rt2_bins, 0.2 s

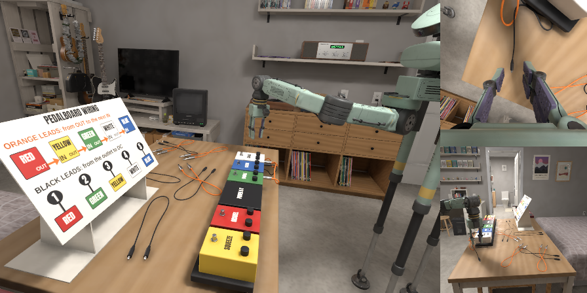R 796 21 886, 1 -2 -100, 82 57 0, 35. Base. Camera 646 1175 1216, 26 -91 -33, -96 -29 5

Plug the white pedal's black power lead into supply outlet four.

0 132 117 112 127 128 118 180 128 128 128
